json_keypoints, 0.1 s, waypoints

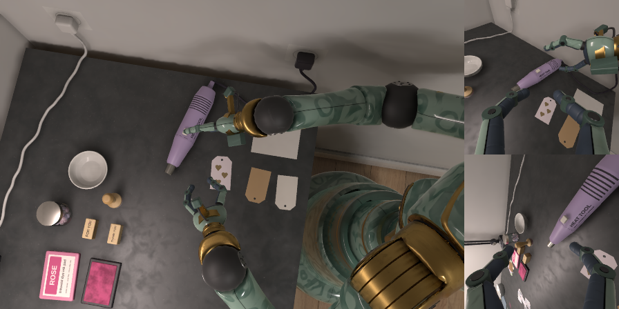R 425 246 140, 45 61 -65, -18 -65 -74, 58, tips 0 -35 97, 0 34 97. L 330 307 187, 79 -26 -55, -24 -97 11, 24, tips 0 18 96, 0 -17 97. Camera 224 310 954, 15 -10 -98, -58 -81 -1
{"right": {"points": [371.2, 172.4, 218.0, 432.5, 271.1, 168.7, 418.2, 220.2, 111.1], "thumb": [0.0, -34.7, 96.5], "index": [0.0, 34.3, 96.9]}, "left": {"points": [234.8, 338.2, 253.0, 324.7, 286.0, 189.1, 335.2, 328.6, 184.3], "thumb": [0.0, 17.7, 96.4], "index": [0.0, -17.4, 96.9]}}

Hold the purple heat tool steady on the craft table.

{"right": {"points": [376.7, 176.1, 184.6, 449.9, 263.8, 131.0, 417.3, 221.5, 74.1], "thumb": [0.0, -33.4, 96.5], "index": [0.0, 34.7, 96.6]}, "left": {"points": [234.0, 337.4, 253.5, 324.6, 285.8, 190.2, 334.7, 328.6, 185.2], "thumb": [0.0, 17.7, 96.3], "index": [0.0, -17.7, 96.9]}}
